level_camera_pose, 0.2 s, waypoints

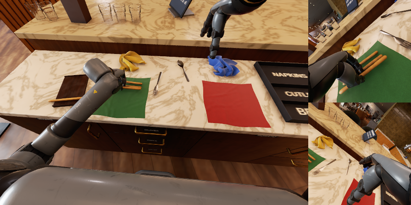R 173 212 370, 0 100 0, 8 0 100, 96, tips 17 -13 122, 29 106 123, 6 107 125, -18 107 121. L -171 492 440, -1 100 0, -14 0 -99, 8, tips 17 -34 124, 25 -58 125, 6 -58 125, -13 -55 121. Base. Head 5 56. Camera 529, 0 83 56, 100 0 0
R543553342500600500508500600096t500500500i500500500m500500500r500500500 L457623360499600500486500401008t500500500i500500500m500500500r500500500 B500500500 E500500

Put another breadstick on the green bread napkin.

L457623360500600501486501401000t501492498i500504498m500502499r500501500
